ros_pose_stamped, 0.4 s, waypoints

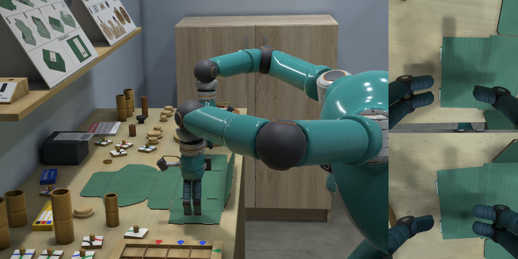R 486 -234 35, -1 8 -100, 0 100 8, 46, tips 0 -32 129, 12 31 131, -12 31 130. L 490 225 35, 0 -9 -100, 0 -100 9, 47, tips 0 33 129, 12 -31 131, -12 -31 131. Base. Camera 368 1558 635, 8 -95 -29, -100 -8 -3
right_pose: {position: {x: 0.4859, y: -0.2341, z: 0.0349}, orientation: {x: -0.001, y: -0.999, z: -0.039, w: 0.004}}
right_gripper: {position: 0.0460}
right_thumb: {thumb_x: 0.0000, thumb_y: -0.0322, thumb_z: 0.1292}
right_index: {index_x: 0.0115, index_y: 0.0310, index_z: 0.1307}
right_middle: {middle_x: -0.0115, middle_y: 0.0309, middle_z: 0.1305}
left_pose: {position: {x: 0.4901, y: 0.2247, z: 0.0346}, orientation: {x: 0.999, y: 0.001, z: 0.001, w: 0.044}}
left_gripper: {position: 0.0468}
left_thumb: {thumb_x: 0.0000, thumb_y: 0.0328, thumb_z: 0.1294}
left_index: {index_x: 0.0115, index_y: -0.0311, index_z: 0.1306}
left_middle: {middle_x: -0.0115, middle_y: -0.0311, middle_z: 0.1308}
base: {forward: 0.0000, left: 0.0000, turn_left: 0.000}

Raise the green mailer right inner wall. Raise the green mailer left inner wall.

right_pose: {position: {x: 0.4858, y: -0.2342, z: 0.0298}, orientation: {x: -0.001, y: -0.999, z: -0.039, w: 0.003}}
right_gripper: {position: 0.0466}
right_thumb: {thumb_x: 0.0000, thumb_y: -0.0321, thumb_z: 0.1292}
right_index: {index_x: 0.0115, index_y: 0.0312, index_z: 0.1307}
right_middle: {middle_x: -0.0115, middle_y: 0.0312, middle_z: 0.1305}
left_pose: {position: {x: 0.4898, y: 0.2246, z: 0.0294}, orientation: {x: 0.999, y: 0.001, z: 0.003, w: 0.044}}
left_thumb: {thumb_x: 0.0000, thumb_y: 0.0329, thumb_z: 0.1294}
left_index: {index_x: 0.0115, index_y: -0.0308, index_z: 0.1307}
left_middle: {middle_x: -0.0115, middle_y: -0.0314, middle_z: 0.1309}
